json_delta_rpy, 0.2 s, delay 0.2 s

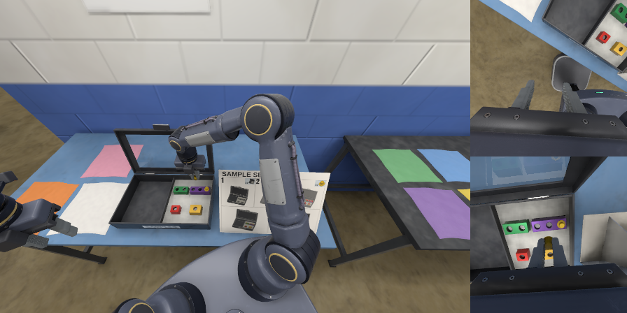R 472 -30 168, 0 0 -100, -43 -90 0, 12. L 316 323 332, 0 0 -100, 1 -100 0, 50. Base. Head -24 49. Camera 44 -31 748, 60 -27 -75, -41 -91 0

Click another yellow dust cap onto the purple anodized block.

{"right": {"position": {"x": 0.2, "y": 0.5, "z": -9.3}, "grip": 0.00}}
